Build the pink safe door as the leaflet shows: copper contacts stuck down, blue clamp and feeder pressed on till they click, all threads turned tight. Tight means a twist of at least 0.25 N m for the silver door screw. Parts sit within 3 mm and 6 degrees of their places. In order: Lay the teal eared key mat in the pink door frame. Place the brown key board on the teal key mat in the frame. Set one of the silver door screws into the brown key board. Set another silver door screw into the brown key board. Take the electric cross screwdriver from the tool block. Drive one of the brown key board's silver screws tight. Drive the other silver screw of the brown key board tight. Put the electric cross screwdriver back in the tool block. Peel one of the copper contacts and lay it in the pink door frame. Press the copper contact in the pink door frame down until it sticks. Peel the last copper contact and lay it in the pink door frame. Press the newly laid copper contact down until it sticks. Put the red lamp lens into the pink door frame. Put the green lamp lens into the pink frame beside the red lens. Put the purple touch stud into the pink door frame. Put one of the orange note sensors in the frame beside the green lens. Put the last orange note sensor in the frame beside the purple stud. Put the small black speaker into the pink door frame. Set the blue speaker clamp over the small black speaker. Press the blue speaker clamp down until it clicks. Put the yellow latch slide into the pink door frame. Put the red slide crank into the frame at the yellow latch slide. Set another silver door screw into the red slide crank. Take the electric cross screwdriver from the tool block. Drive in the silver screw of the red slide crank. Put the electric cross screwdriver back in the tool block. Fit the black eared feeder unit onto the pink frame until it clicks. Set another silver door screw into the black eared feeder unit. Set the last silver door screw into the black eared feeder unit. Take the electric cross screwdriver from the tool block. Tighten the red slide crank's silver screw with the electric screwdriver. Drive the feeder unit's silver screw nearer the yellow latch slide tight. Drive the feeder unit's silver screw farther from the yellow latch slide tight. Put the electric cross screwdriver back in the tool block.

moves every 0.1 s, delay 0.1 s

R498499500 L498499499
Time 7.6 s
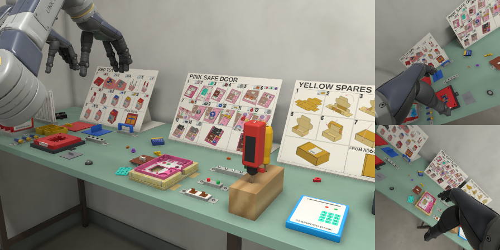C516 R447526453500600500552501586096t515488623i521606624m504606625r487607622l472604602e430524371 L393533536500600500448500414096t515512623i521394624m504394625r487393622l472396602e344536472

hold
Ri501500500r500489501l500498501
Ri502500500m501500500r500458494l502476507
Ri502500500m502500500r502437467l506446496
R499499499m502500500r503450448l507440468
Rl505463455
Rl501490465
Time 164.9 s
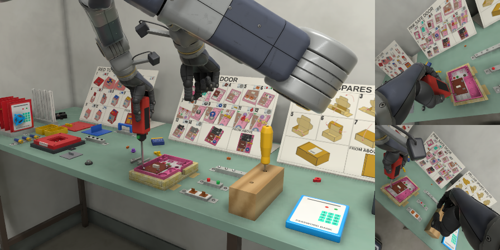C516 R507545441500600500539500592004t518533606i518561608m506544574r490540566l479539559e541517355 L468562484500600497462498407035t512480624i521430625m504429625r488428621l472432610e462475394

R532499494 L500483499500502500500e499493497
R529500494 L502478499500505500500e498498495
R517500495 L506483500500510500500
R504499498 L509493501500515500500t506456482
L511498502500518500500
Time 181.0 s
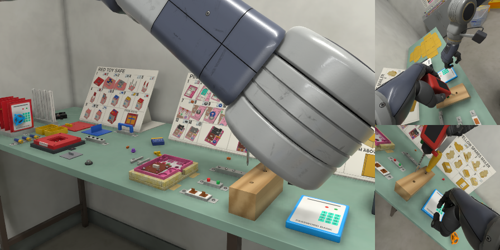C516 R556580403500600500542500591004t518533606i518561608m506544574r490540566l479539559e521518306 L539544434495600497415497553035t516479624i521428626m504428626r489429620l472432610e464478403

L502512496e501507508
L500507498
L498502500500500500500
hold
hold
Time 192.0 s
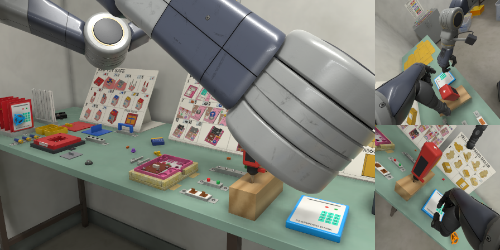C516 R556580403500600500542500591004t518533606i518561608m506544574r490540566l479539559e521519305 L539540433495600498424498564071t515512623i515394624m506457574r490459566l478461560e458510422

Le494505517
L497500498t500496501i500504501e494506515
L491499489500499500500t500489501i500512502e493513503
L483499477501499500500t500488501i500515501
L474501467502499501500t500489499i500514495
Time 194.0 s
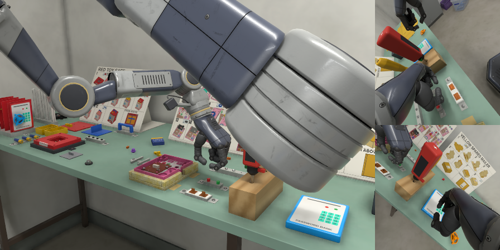C516 R556580403500600500542500591004t518533606i518561608m506544574r490540566l479539559e521519305 L515594453486599509420483558002t518466605i519441607m506457574r490460566l479461559e436537430

L500506506501499499500i499495502
hold
hold
hold
hold
hold
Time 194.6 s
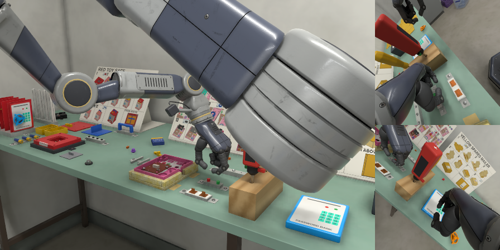C516 R556580403500600500542500591004t518533606i518561608m506544574r490540566l479539559e521519305 L515595454487599510420483557005t518468606i518438608m506457574r490460566l479461560e436536431

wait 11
L500499500
hold
hold
hold
L494507493
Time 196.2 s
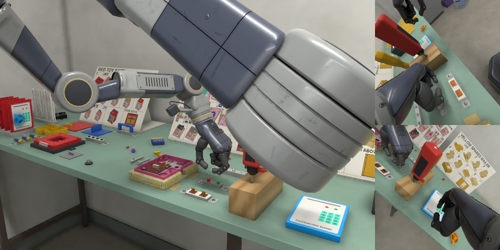C516 R556580403500600500542500591004t518533606i518561608m506544574r490540566l479539559e521519305 L515595454487599510420483557005t518468606i518438608m506457574r490460566l479461560e436536431

L490516486
L489521485
L492520488
L495517493500500501500
L497513497
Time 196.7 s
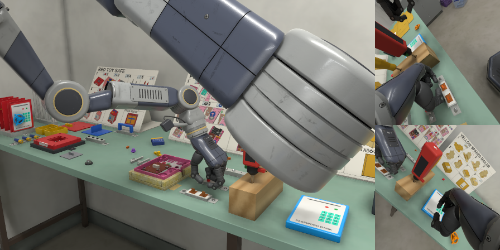C516 R555580403500600500542500591004t518533606i518561608m506544574r490540566l479539559e521519305 L511605448486598510420483557005t518468606i518438608m506457574r490460566l479461560e432540427

L499508500
L499504500
hold
hold
L498501499500499499500
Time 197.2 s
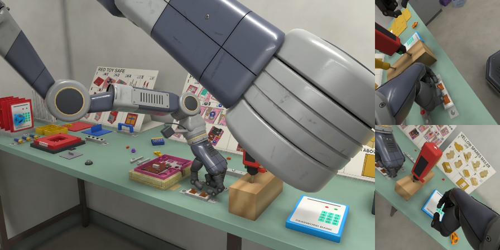C516 R556580403500600500542500591004t518533606i518561608m506544574r490540566l479539559e521519305 L512608448486598510420482557005t518468606i518438608m506457574r490460566l479461560e432540428

L498502500
L498502500
L499502500
hold
hold
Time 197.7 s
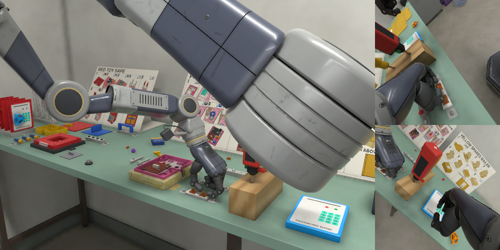C516 R556580403500600500542500591004t518533606i518561608m506544574r490540566l479539559e521519305 L512609448486599510419483557005t518468606i518438608m506457574r490460566l479461560e432540427

hold
Lt500495500i501505500
hold
Li500505500
Lt500502500i500505500
Li500505500
Lt500502499i500503499
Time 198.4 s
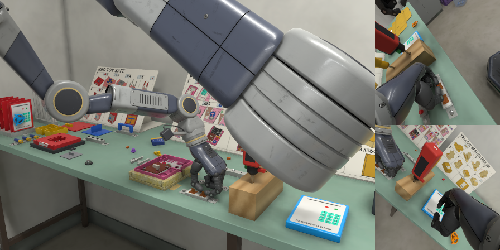C516 R556580403500600500542500591004t518533606i518561608m506544574r490540566l479539559e521519305 L511609448486599510419483557001t518467607i519445609m506457574r490460566l479461560e432540427

Lt500498498i500502498m500500499r500500499l500500499
Lt500495498i501503497m500500497r500500497l500500497
Lt500494498i501504498l501500497
Lm500500497r500500497
Li501505497m500500497r500500497l501499497
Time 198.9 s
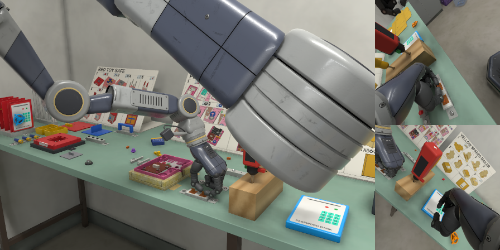C516 R556580403500600500542500591004t518533606i518561608m506544574r490540566l479539559e521519305 L511609448486599510419483557000t518466606i519445608m506456571r490460563l479461557e432540427

Lm500500497
Lm500500497r500500497l500500498
Lm500500497r500500497l500500498
hold
Lm500500497r499499498l500499498
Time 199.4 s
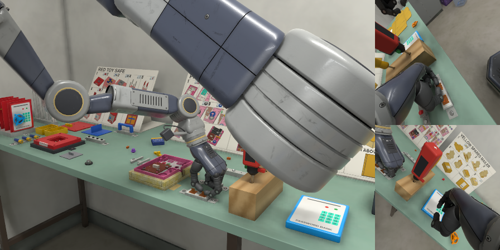C516 R556580403500600500542500591004t518533606i518561608m506544574r490540566l479539559e521519305 L511609448486599510419483557000t518466607i519445608m507456566r491460559l479460553e432540427

hold
L499498500
Lm500499498r500499499l500499499
L499497500
L498495499
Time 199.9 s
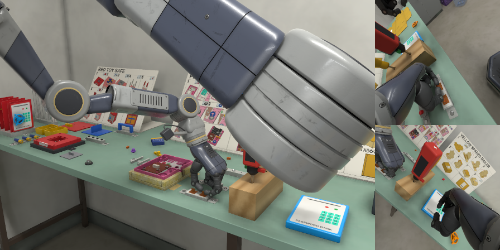C516 R556580403500600500542500591004t518533606i518561608m506544574r490540566l479539559e521519305 L512609448486599510419483557000t517466607i519446608m507456563r490459557l478459552e432540427

L498491499r500499499
L499485500
L497477501
L493469503e497503495
L484469509
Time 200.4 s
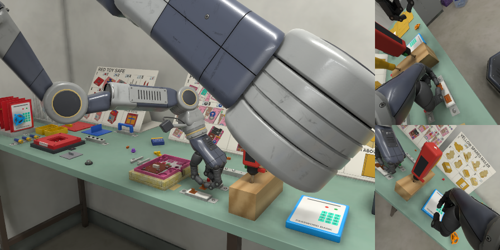C516 R556580403500600500542500591004t518533606i518561608m506544574r490540566l479539559e521519305 L511601449486599510419483557001t517466607i519446608m507455563r490458556l478458551e430542426

L471477518
L462488524
L458496527
L457500528
L457502528
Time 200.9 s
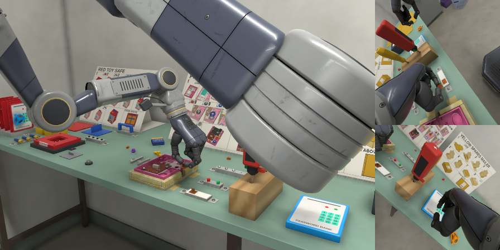C516 R555580403500600500542500591004t518533606i518561608m506544574r490540566l479539559e521519305 L491592462487599510419483557000t517466607i519446608m507455563r490458556l478458551e421547427

L458502527
L458501527
L458502526500499500500
L461505525
L470510519
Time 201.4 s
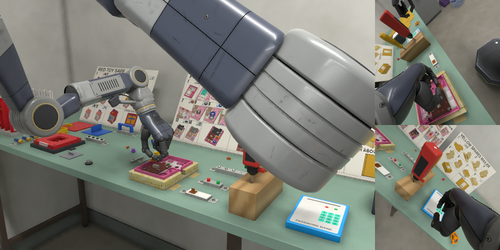C516 R556580403500600500542500591004t518533606i518561608m506544574r490540566l479539559e521519305 L470594476487599510419484556000t517466607i519446608m507455563r490458556l478458551e412550429

L484515510
L495516503
L499513499
L499509499
hold
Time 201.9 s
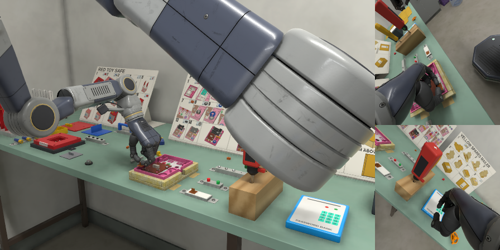C516 R556580403500600500542500591004t518533606i518561608m506544574r490540566l479539559e521519305 L466601479486599509419483556000t517466607i519446608m507455563r490458556l478458551e411550429

L499501500501500500500t501495497i500504498r500499499
hold
hold
hold
hold
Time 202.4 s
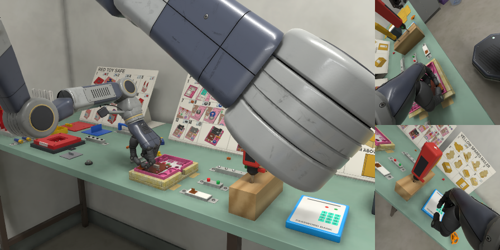C516 R556580403500600500542500591004t518533606i518561608m506544574r490540566l479539559e521519305 L466602479486599510419483556000t518466606i519445608m507455563r490457556l478458551e411550429

hold
L499502500499502500500
L499505500499503500500
L500506501499503500500
L500505501500503500500
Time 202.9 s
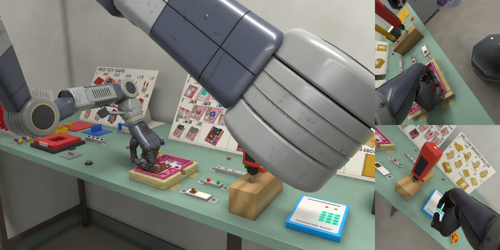C516 R556580403500600500542500591004t518533606i518561608m506544574r490540566l479539559e521519305 L466603479486599510421483558000t518466606i519445608m507455563r490457556l478458551e412550431

hold
hold
hold
L498500499500500501500
hold
L499500500
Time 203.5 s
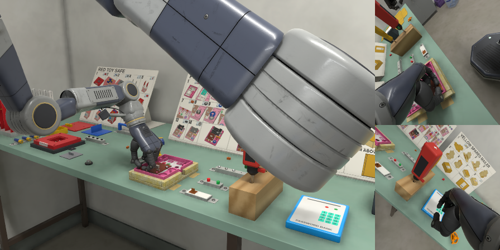C516 R556580403500600500542500591004t518533606i518561608m506544574r490540566l479539559e521519305 L466605479485598510422482560000t518466606i519445608m507455563r490457556l478458551e412550431

hold
hold
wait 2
L500500500499501499500
hold
L499501500500501500500
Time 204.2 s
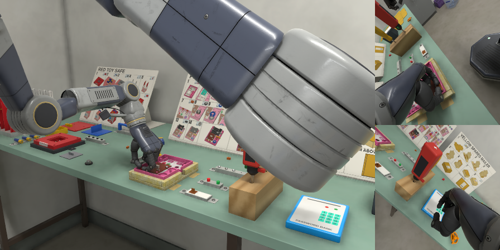C516 R556580403500600500542500591004t518533606i518561608m506544574r490540566l479539559e521519305 L466605479486599509422483561000t518466606i519445608m507455563r490457556l478458551e412549431

hold
L499500500
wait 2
Lt500497498i501504498
Lt500499499i500501499
Lt500501500i500499500
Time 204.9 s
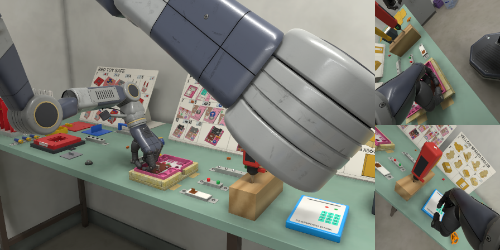C516 R556580403500600500542500591004t518533606i518561608m506544574r490540566l479539559e521519305 L466605479486599510423483561000t518466606i519445608m507455563r490457556l478458551e412549432

Lt500503500i500498500
Lt500504500i499496500
Lt500502500i499494500m500501505r500501502l500501503
Lt500499500m500501506r500502506
Lm500500506r500501505l501502506
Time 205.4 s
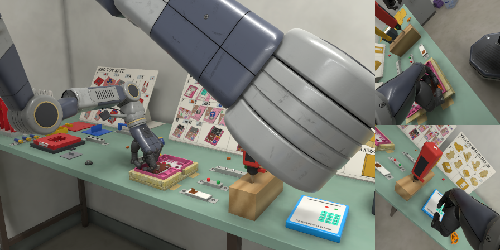C516 R556580403500600500542500591004t518533606i518561608m506544574r490540566l479539559e521519305 L466605479486599510423483561006t518469606i518439608m507456567r490458558l478459553e412549432

Lm500500506r500503504
Lm500500505r500502504l500500503
Lm500501503l500500502
L499497500m500500502l500500502
L499495500r500499502
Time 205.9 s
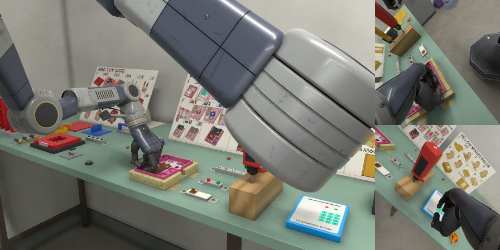C516 R556580403500600500542500591004t518533606i518561608m506544574r490540566l479539559e521519305 L466605479486599509423483561005t518467606i518438608m507457573r490461564l479461559e412549432

hold
hold
hold
L496499502t500495500i501506499
L494499504
L495499503i501505500
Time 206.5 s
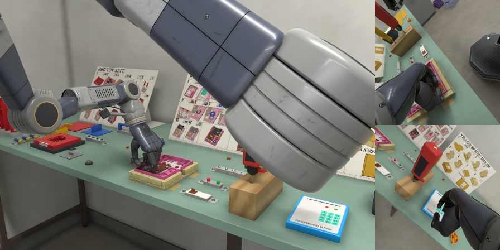C516 R556580403500600500542500591004t518533606i518561608m506544574r490540566l479539559e521519305 L466604480486599510423483561001t518465606i518441608m507457574r490460566l479461559e412549432

Li500505500
Lt499499500i500505500
Lt499499500
Lt499498500
Lt500496500
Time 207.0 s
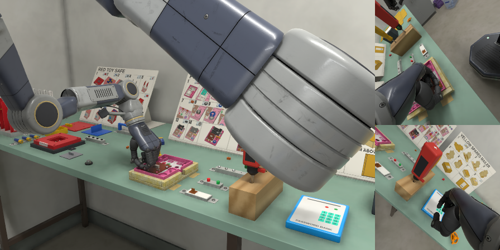C516 R556580403500600500542500591004t518533606i518561608m506544574r490540566l479539559e521519305 L465604481486599510423483561000t517461606i519448608m507457574r490460566l479461559e412549432

Lt500496500i500501500
L499500500t501498499i501503499
L499501500i501504498m500500498r500500498l500500498
L499503500t501498498m500500497r500500497
L499504500m500500497l500500497
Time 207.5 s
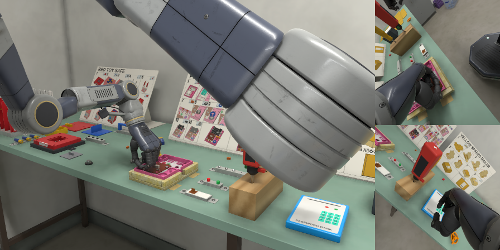C516 R556580403500600500542500591004t518533606i518561608m506544574r490540566l479539559e521519305 L465605481486599509423483561000t518460606i520449608m507457571r490460563l478460558e412549432

L499504500m500500497r500499498
L498505500t500498499r499499498l501499498
L498507500t500498499i500501500m500500498
L498508500t500498499
L497509500r500500499
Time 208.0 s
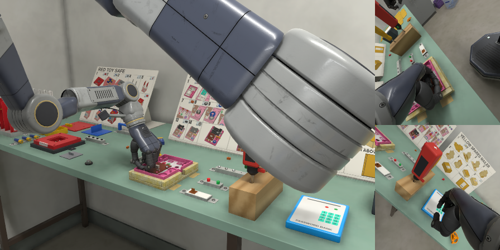C516 R555580403500600500542500591004t518533606i518561608m506544574r490540566l479539559e522519305 L465605481486599510423483561000t518461605i520450606m507456569r490459561l479460555e412549432

L497509500t500498500i500500501
L497509500t500498500
Li500499501
hold
Lt500498500
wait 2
L497506500t500500501i500498503
L497503500t499503501i499493503m500500502r500500502l500500501
L497500500t499508502i498487503m499500505r500501504l500500502
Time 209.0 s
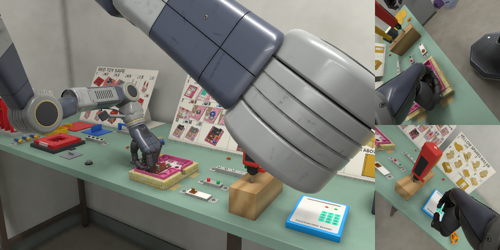C516 R556580403500600500542500591004t518533606i518561608m506544574r490540566l479539559e522519305 L465606481486599510423483561000t518462605i520450605m507457569r490459561l479460555e413549433

L497496499t499508502i498486503m499500506r500501505l500500503
L498490499t500507501i498488503r500501503
L499484499t500502500r500500502
L499476499i499499501l500501501e505498499
L502472497i500501500
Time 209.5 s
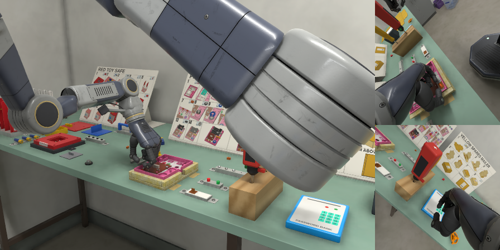C516 R556580403500600500542500591004t518533606i518561608m506544574r490540566l479539559e521519305 L465597481486599510423483561009t517470606i518435608m506457575r490460566l478460559e413549432

L518477490500499499500t500499500
L535486483499498498500l501501501
L544494478499498498500
L546498477499497498500
L546499477499497498500
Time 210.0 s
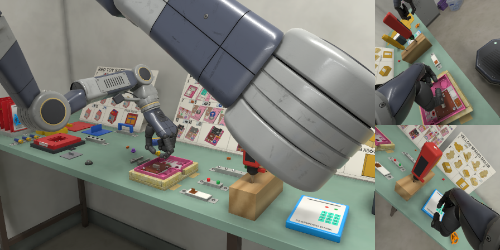C516 R556580403500600500542500591004t518533606i518561608m506544574r490540566l479539559e521519305 L484592472488599508420485559008t517469606i518436608m506457575r490460567l479461560e420547431

L546499477499498497500
L545501476499498497500
L543503478499498498500
L530506485499498498500
L514509492
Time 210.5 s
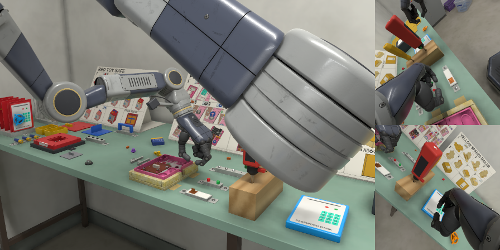C516 R556580403500600500542500591004t518533606i518561608m506544574r490540566l479539559e521519305 L507593460490599506418489556008t517469606i518436608m506457575r490460567l479461560e430541431

L503507497
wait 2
L499499500
hold
Lt501499500
hold
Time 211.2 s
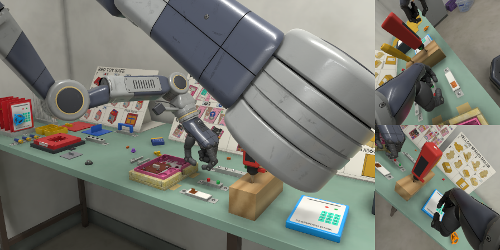C516 R556580403500600500542500591004t518533606i518561608m506544574r490540566l479539559e521519305 L508595459491599505418490556007t518468606i518436608m506457575r490460567l479461560e430541431

Lt500499500
L497501498
L494507493
L491515487500501500500
L490520485501502499500
L492521487
